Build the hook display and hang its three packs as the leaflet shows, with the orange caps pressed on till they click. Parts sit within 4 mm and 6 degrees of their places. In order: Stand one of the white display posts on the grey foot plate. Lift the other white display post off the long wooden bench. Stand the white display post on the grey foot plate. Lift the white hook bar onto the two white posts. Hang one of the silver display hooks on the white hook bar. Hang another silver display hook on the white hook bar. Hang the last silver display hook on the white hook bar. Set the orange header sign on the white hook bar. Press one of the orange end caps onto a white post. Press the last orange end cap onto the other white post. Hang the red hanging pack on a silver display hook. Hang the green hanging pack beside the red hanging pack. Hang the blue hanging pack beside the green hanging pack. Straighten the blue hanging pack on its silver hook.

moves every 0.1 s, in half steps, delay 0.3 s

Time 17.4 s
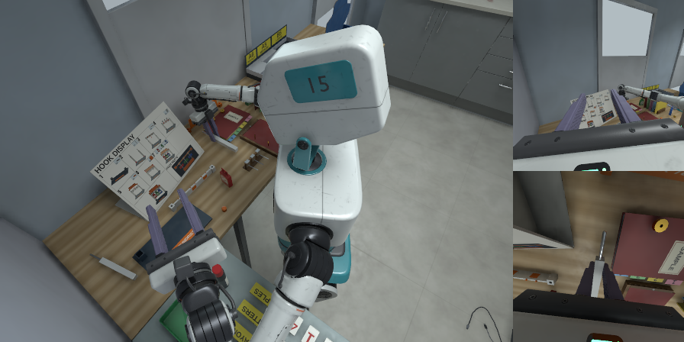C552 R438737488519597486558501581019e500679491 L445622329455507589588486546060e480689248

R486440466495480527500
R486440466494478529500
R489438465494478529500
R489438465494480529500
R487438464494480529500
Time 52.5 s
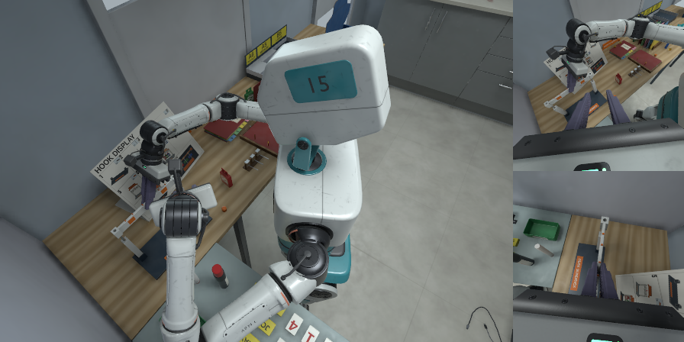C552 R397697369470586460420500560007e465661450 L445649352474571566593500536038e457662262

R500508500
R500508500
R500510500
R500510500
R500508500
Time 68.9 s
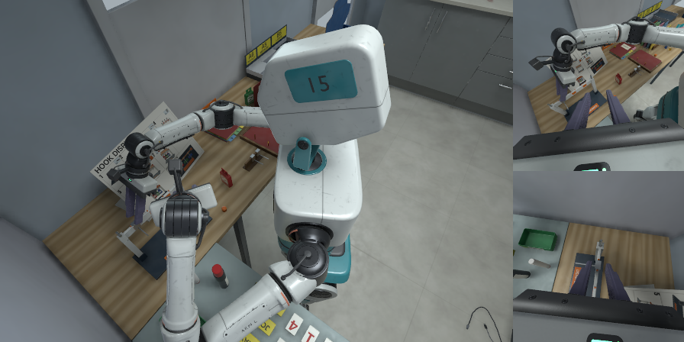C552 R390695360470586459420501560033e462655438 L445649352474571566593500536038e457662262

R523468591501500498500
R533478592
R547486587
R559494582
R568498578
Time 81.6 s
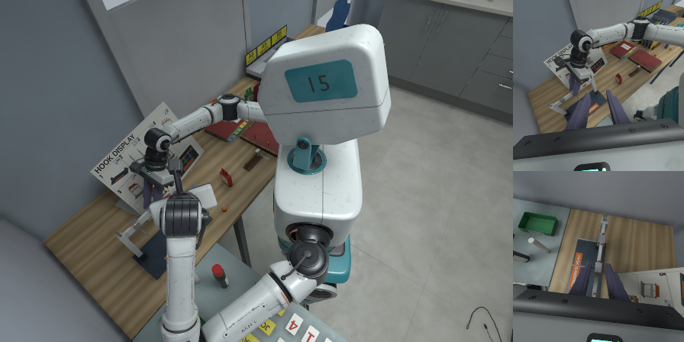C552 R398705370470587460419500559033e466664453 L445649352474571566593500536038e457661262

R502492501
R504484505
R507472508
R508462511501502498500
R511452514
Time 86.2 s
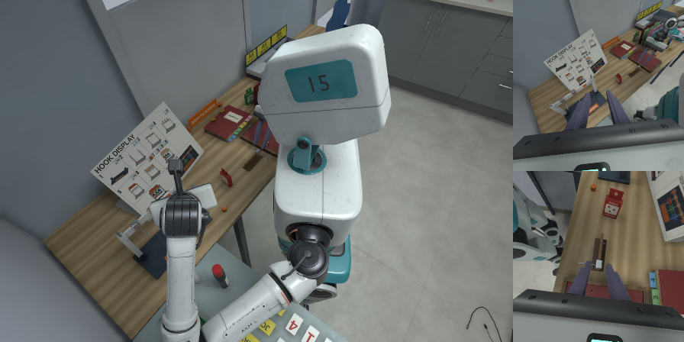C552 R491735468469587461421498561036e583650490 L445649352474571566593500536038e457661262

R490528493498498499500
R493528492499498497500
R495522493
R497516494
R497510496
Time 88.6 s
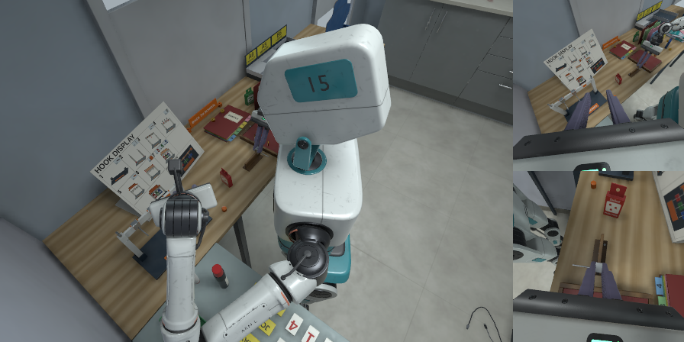C552 R489738466471587460420501560014e578651493 L445649352474571566593500536038e457661262

R474428475
R467422467
R465416464
R463414463
R463414463497500501500
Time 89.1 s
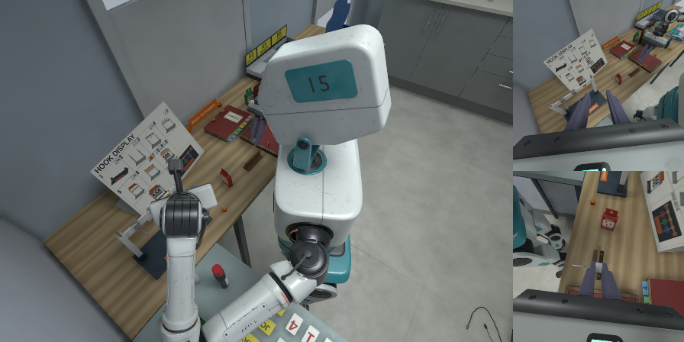C552 R484719462471587460420501560014e577652493 L445649352474571566593500536038e457661262

R463414463
R461418462499500502500
R459422458
R452436453
R444456446
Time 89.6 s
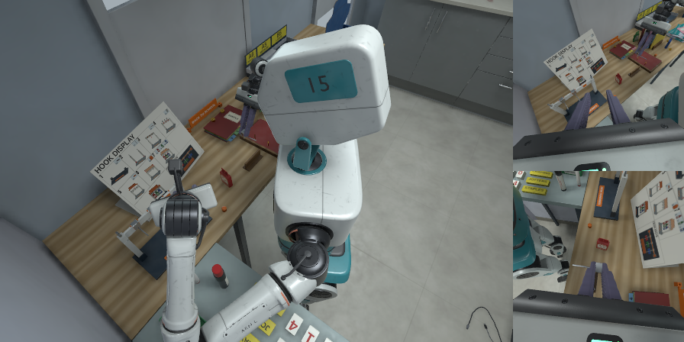C552 R474695451471587460420501560014e561655500 L445649352474571566593500536038e457661262

R437476438
R432488431e384506494 Le498500499
R430496427
R429498429
R429502429
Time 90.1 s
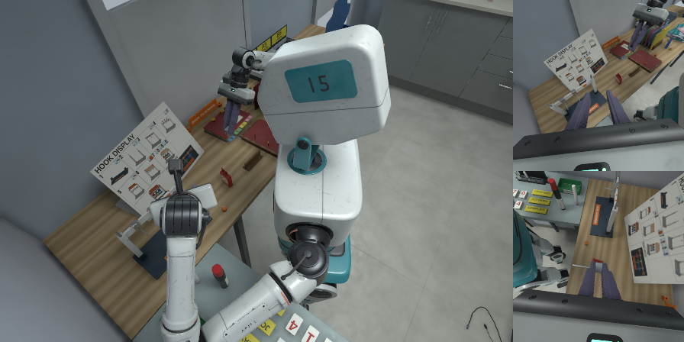C552 R459682436471587460420501560014e528659503 L445649352474571566593500536038e457661262

R430500427
R430500427
R429500429
R427500428
R427500428
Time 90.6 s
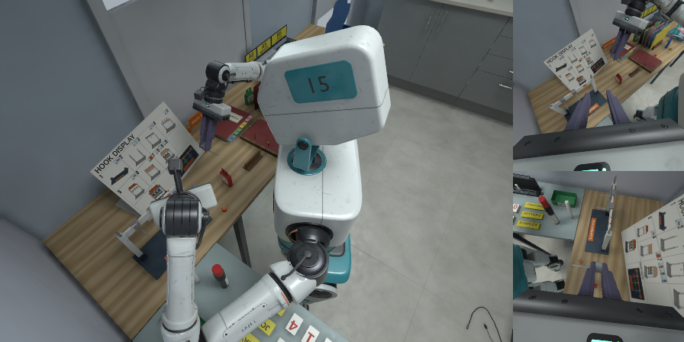C552 R442682418471587460420501560014e504659495 L445649352474571566593500536038e457661262

R429502429
R430502430498500504500
R434510436
R443520445
R459536463
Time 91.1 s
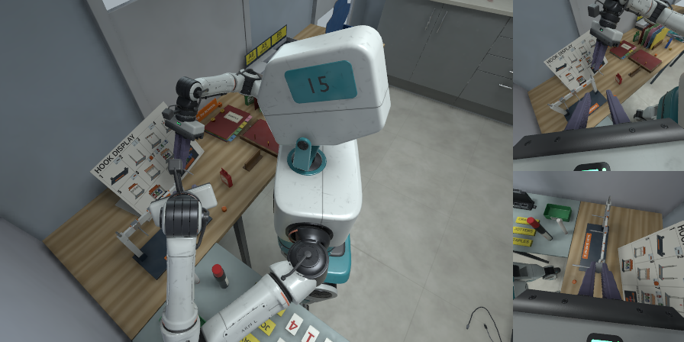C552 R420682395471587460420501560014e478656474 L445649352474571566593500536038e457661262

R475546478
R488546492
R498540499
R502526501
R499516502
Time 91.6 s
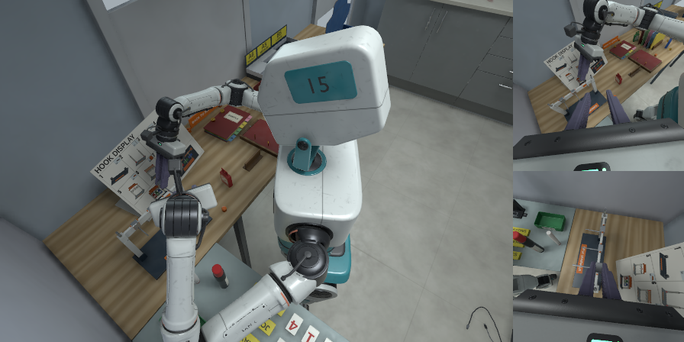C552 R409689384470587460420501560014e472659466 L445649352474571566593500536038e457661262

hold
hold
hold
hold
R502502501
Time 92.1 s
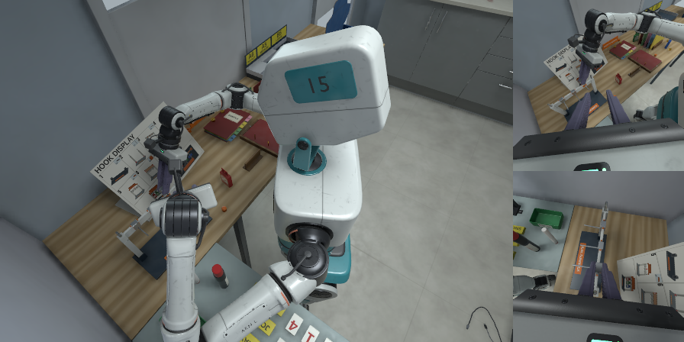C552 R408696384470586460420500560014e473662467 L445649352474571566593500536038e457662262

R502506501503500499500
R500508500
R500508500
R500510500
R500510500
R500510500
R500510500
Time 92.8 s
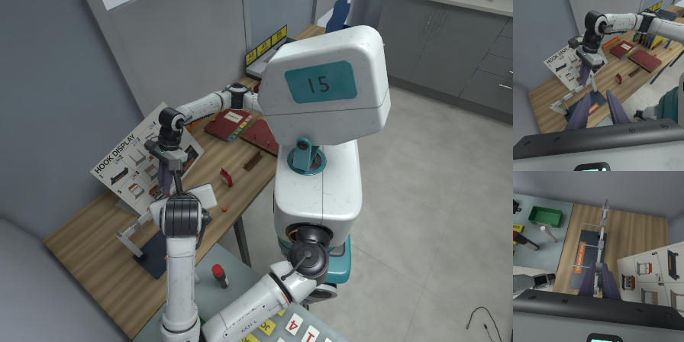C552 R408697384470587461420500560014e473663467 L445649352474571566593500536038e457662262

R500510500
R500508500
R500508500
R500510500
R500510500
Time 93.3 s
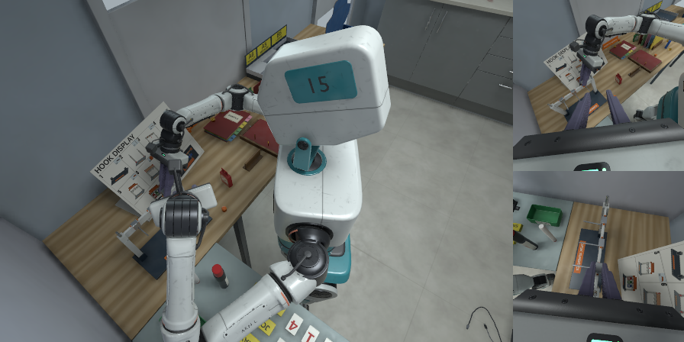C552 R408700384471587461420500560014e473664467 L445649352474571566593500536038e457662262

R500510500
R500510500
R500510500
R500508500
R500508500
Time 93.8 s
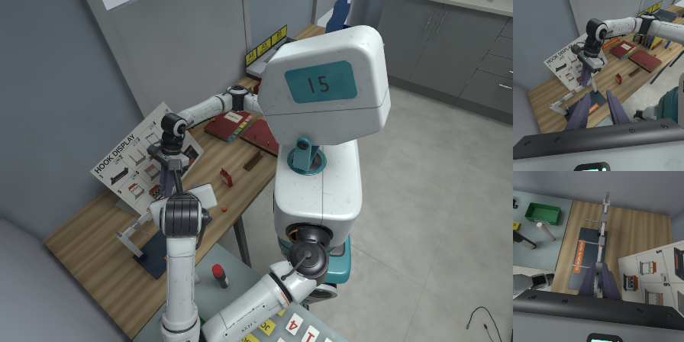C552 R408703384470587461420500560014e473666467 L445649352474571566593500536038e457662262

hold
hold
hold
hold
R500502500
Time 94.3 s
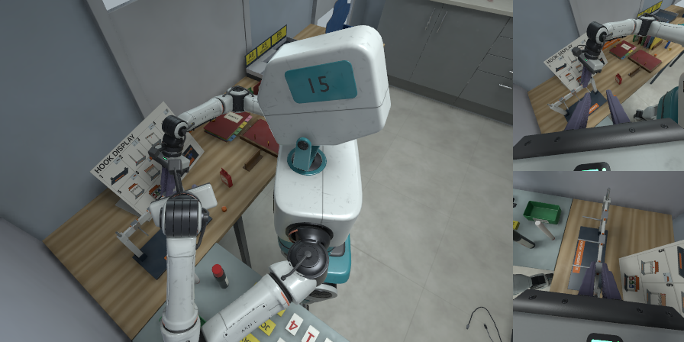C552 R408705384470587460420500560014e473666467 L445649352474571566593500536038e457661262

hold
hold
R500502500500500500519
R500500500
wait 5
R500494500
R503486504
R507472508
R510460512
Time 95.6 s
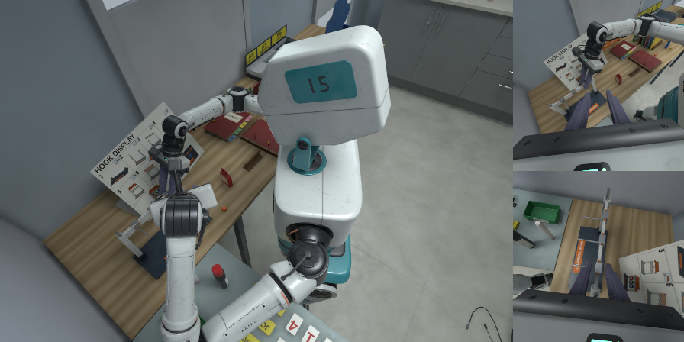C552 R408705384470587461420500560033e473666467 L445649352474571566593500536038e457662262

R511452514
R510446519
R512444529502500501500
R510444541504500502500
R510450559504500502500
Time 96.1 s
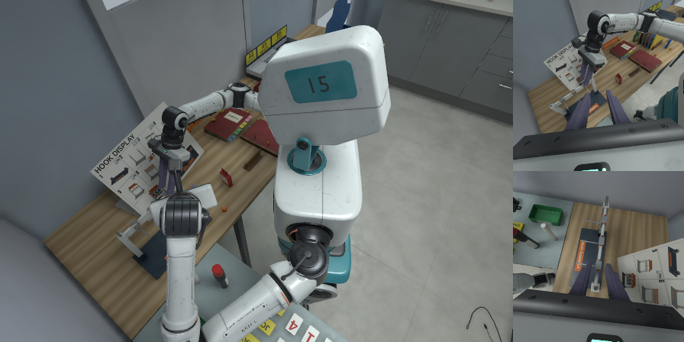C552 R410694387470587460420500560033e475661470 L445649352474571566593500536038e457662262

R508460576506500501500
R507472591508500502500
R507484599508502502500
R507494603508502502500e548496547
R506500605508500502500e546496542
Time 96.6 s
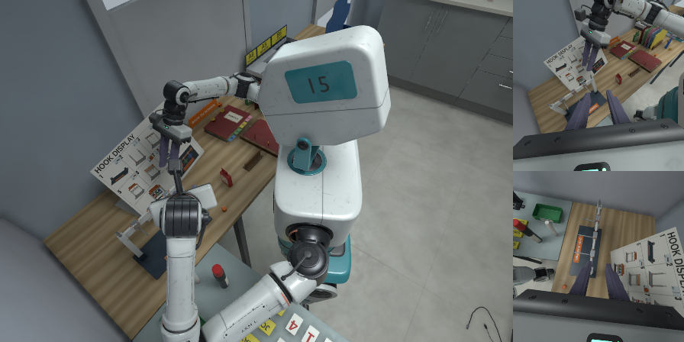C552 R413681403468588464420496560033e481655478 L445649352474571566593500536038e457662262

R506502605508500502500
R506500605506500501500
R508500606508502502500
R508502606508502502500
R506502605508500502500
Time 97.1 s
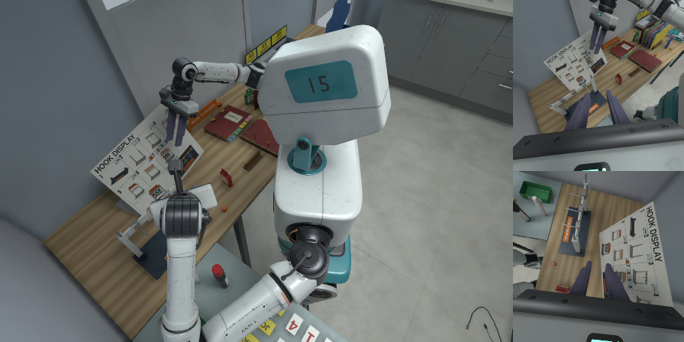C552 R415680432466589470421490560033e494656490 L445649352474571566593500536038e457662262

R506502605508500502500
R506500605508502502500
R508500606508502502500
R508500606508502502500
R506502605508502502500
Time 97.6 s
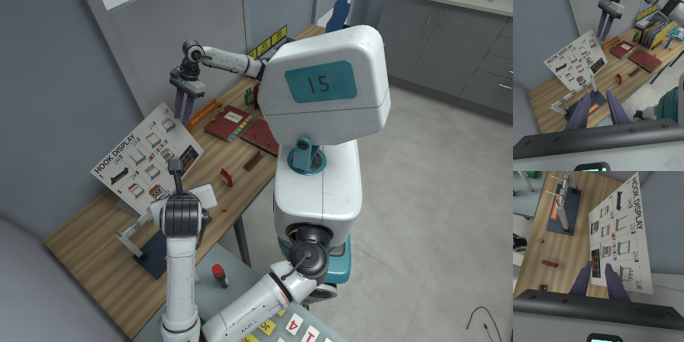C552 R417680462464590477421484560033e505656496 L445649352474571566593500536038e457662262

R506504605510502503500
R506508602510502503500
R507522596508500502500
R506540589508500502500
R503558581508502502500
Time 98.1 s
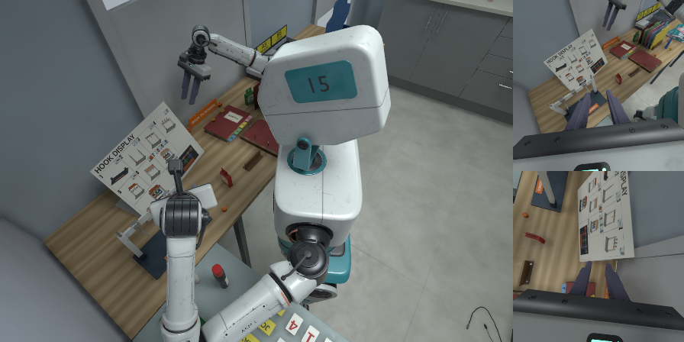C552 R419680489462591483422479559033e510656498 L445649352474571566593500536038e457662262

R503570576510502503500
R505576573510502503500
R505576573508502502500
R503574572508502502500
R503574569508502502500
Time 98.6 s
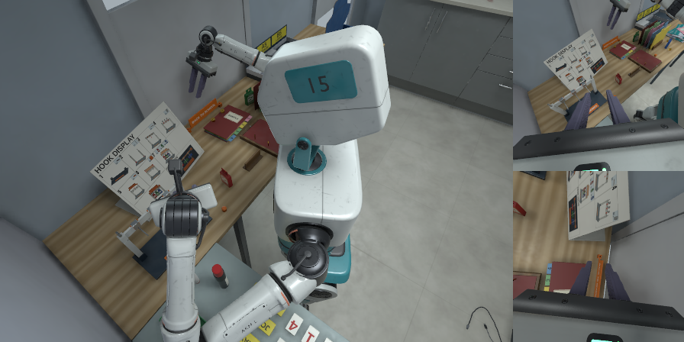C552 R420695515460591491423472558033e515661500 L445649352474571566593500536038e457661262

R503574564507500504500
R499572554505500503500
R497562537504502500500
R495550522504502500500
R494534511
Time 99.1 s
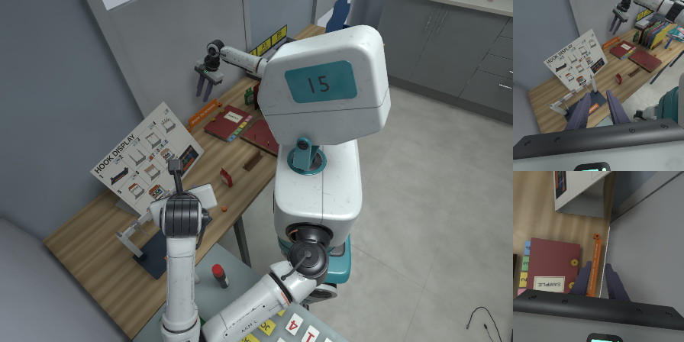C552 R421714532458591496424467556033e515665500 L445649352474571566593500536038e457661262

R496520503
R498510499
hold
hold
hold
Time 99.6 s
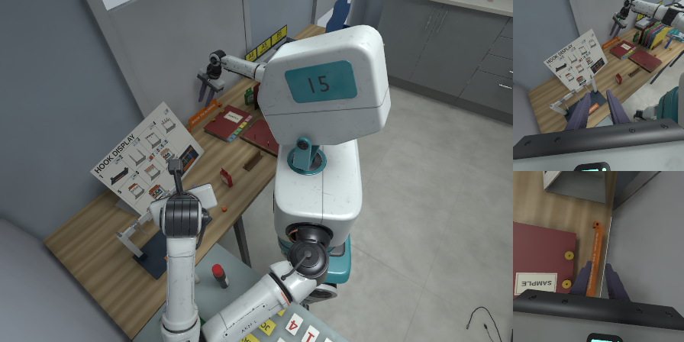C552 R420727538458591499425466556033e512669499 L445649352474571566593500536038e457661262

hold
hold
R502498501
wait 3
R497506501
R496512500
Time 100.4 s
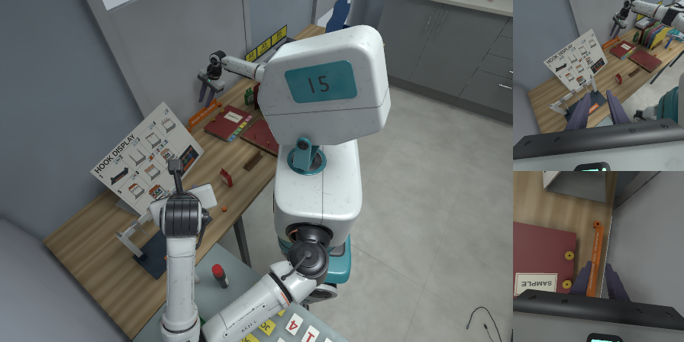C552 R420727538458591499425466556033e512669499 L445649352474571566593500536038e457661262

R492524498
R488534498500498500500
R485540499
R485540499
R487532500
R491524500
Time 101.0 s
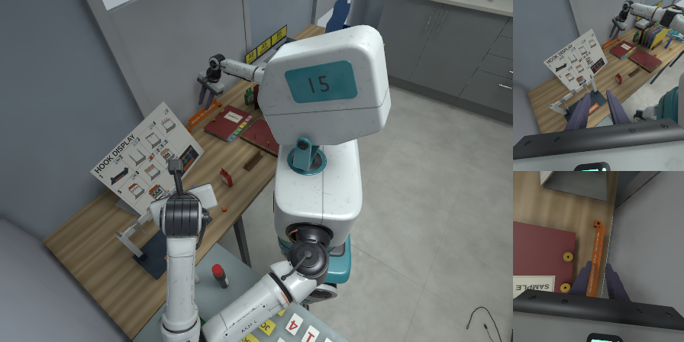C552 R419732538458591499425466556033e510671497 L445649352474571566593500536038e457661262

R496516500
R497510501
hold
hold
R500500500500500500467
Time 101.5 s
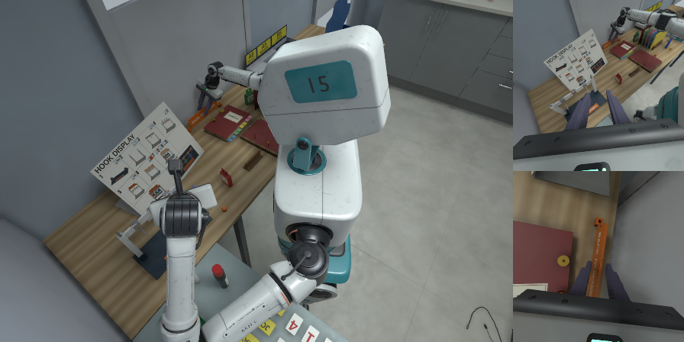C552 R415740538458591499424466556033e504674494 L445649352474571566593500536038e457661262

hold
hold
hold
hold
hold
hold
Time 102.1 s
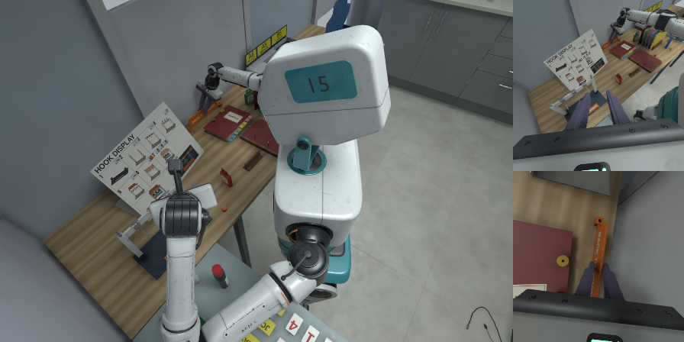C552 R415740538458591499424466556006e504674494 L445649352474571566593500536038e457661262

hold
R500494500
R500484500
R500468500
R503456499
R505440494
R511430488498500499500e524468515
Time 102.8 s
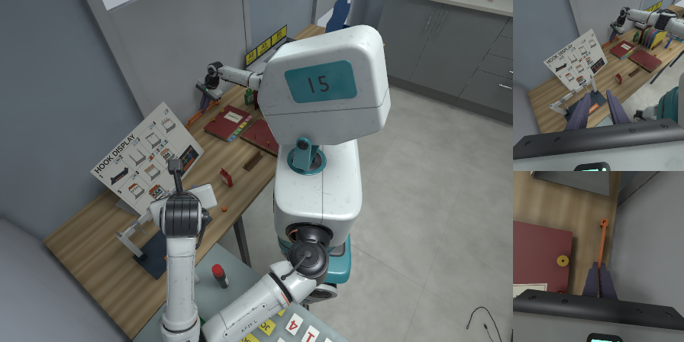C552 R415738538458591499424466556005e505672495 L445649352474571566593500536038e457661262

R519420481
R525412474497500496500
R529408470496500495500
R530406468496500495500
R532408469
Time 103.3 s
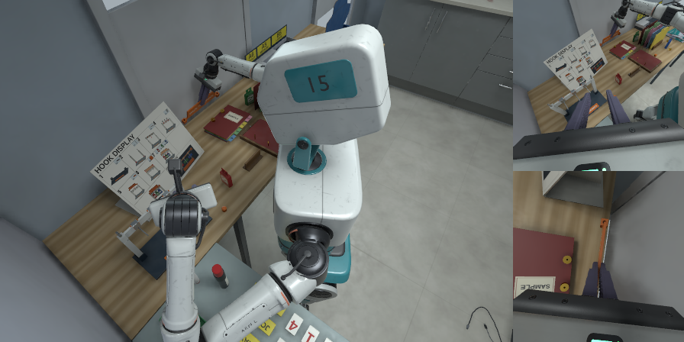C552 R419719535459591498424467556005e512665499 L445649352474571566593500536038e457661262

R529408470497500496500
R529406470496500495500
R529408466496500495500
R525416461496500495500
R519428454496498495500
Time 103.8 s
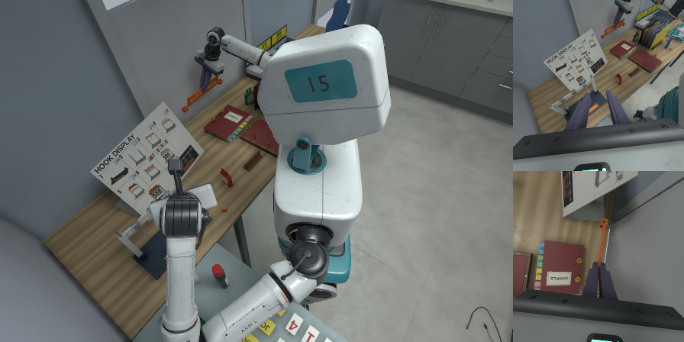C552 R427693526462592496423471557005e517657501 L445649352474571566593500536038e457661262

R511450436497498496500
R503470420497500496500
R495486410496500495500
R489496400496500495500
R486502396497500496500e487496495
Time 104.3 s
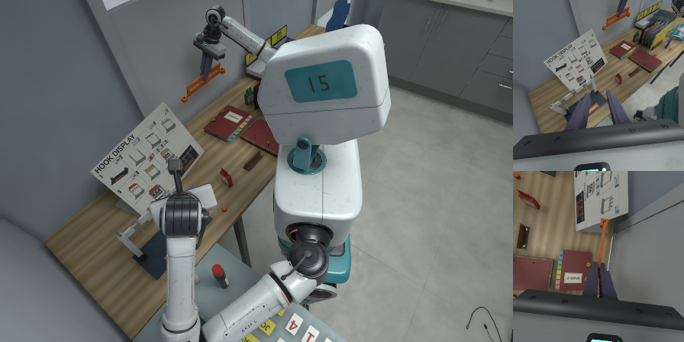C552 R433674512466594493422475558005e516653500 L445649352474571566593500536038e457661262

R488502397496498495500
R490500398496498495500
R487500399496500495500
R487500399
R488500397496500498500
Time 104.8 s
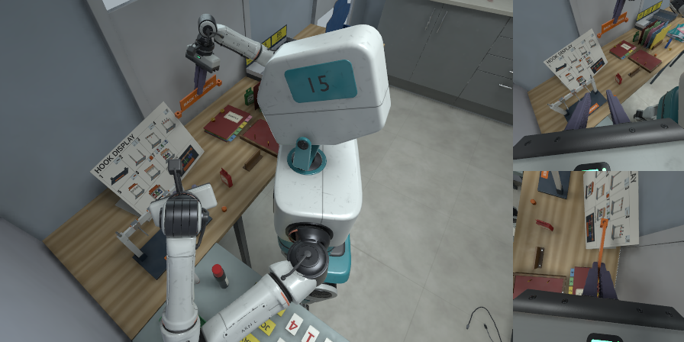C552 R430673484470595491421480558005e511652498 L445649352474571566593500536038e457661262

R488500397496500495500
R488500397496500495500
R488500397496500495500e460480473
R490500398e462470469
R489498400497498496500e458478464
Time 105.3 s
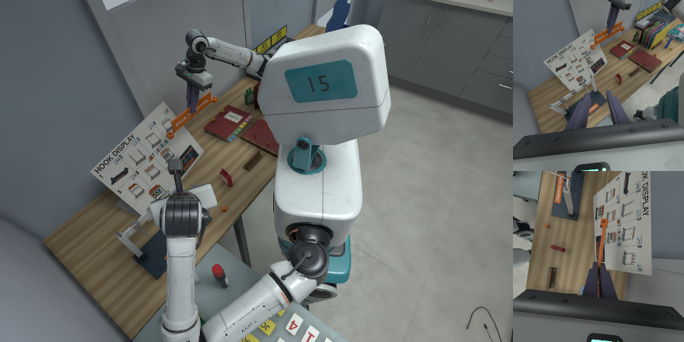C552 R427674455473596488421485559005e499651492 L445649352474571566593500536038e457661262

R489500400496498495500e449484455
R487500399496500495500e449486451
R487500399496500498500
R482500400496500498500
R474500403496500498500
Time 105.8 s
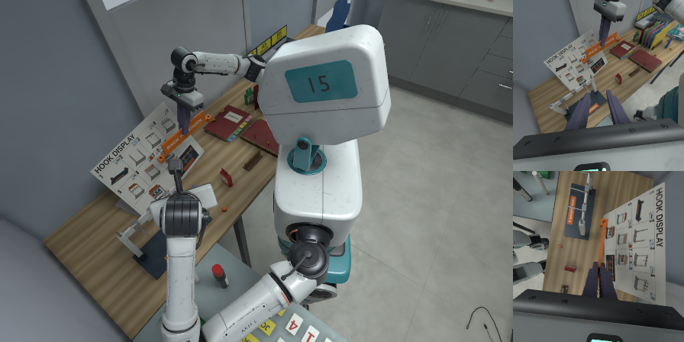C552 R424674427477596486420490559005e486644480 L445649352474571566593500536038e457661262

R463500406497500496500
R454500411497500496500
R450498413496500498500
R448498414496500498500
R445500415496500498500
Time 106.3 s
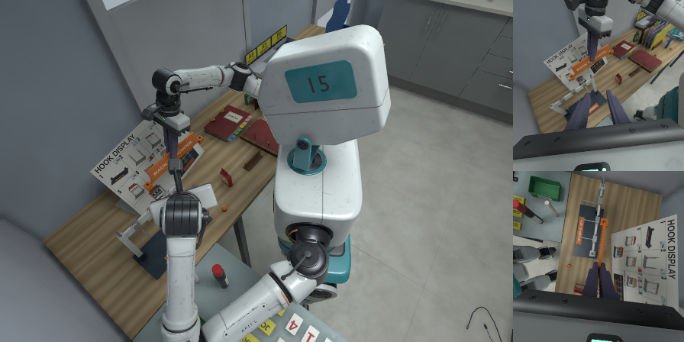C552 R418674402481597484420494560005e474641465 L445649352474571566593500536038e457661262

R446502418496500498500
R453508430
R464514448497500501500
R475520469
R487524486
